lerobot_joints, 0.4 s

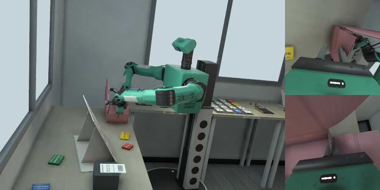R joints 85 58 -112 129 -148 70 -85, 534 -259 20, 59 -7 -80, -12 -99 0, 2. L joints 96 40 -107 109 114 -44 49, 527 42 105, -7 -61 -79, -9 -78 61, 39. Torso joints 577. Base. Camera 941 1789 737, -30 -92 -26, -95 28 12
{"right_j1.pos": 85.0, "right_j2.pos": 57.5, "right_j3.pos": -111.6, "right_j4.pos": 128.8, "right_j5.pos": -147.8, "right_j6.pos": 70.4, "right_j7.pos": -85.3, "right_grip.pos": 2, "left_j1.pos": 95.6, "left_j2.pos": 40.4, "left_j3.pos": -107.1, "left_j4.pos": 109.2, "left_j5.pos": 114.0, "left_j6.pos": -43.9, "left_j7.pos": 48.6, "left_grip.pos": 36, "t1.pos": 576.5, "forward.pos": 0.0, "left.pos": 0.0, "turn_left.pos": 0.0}

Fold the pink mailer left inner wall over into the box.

{"right_j1.pos": 84.4, "right_j2.pos": 57.3, "right_j3.pos": -112.0, "right_j4.pos": 128.3, "right_j5.pos": -149.0, "right_j6.pos": 70.1, "right_j7.pos": -85.1, "right_grip.pos": 0, "left_j1.pos": 89.4, "left_j2.pos": 38.7, "left_j3.pos": -104.0, "left_j4.pos": 108.0, "left_j5.pos": 118.1, "left_j6.pos": -36.7, "left_j7.pos": 43.4, "left_grip.pos": 69, "t1.pos": 573.9, "forward.pos": 0.0, "left.pos": 0.1, "turn_left.pos": 0.0}
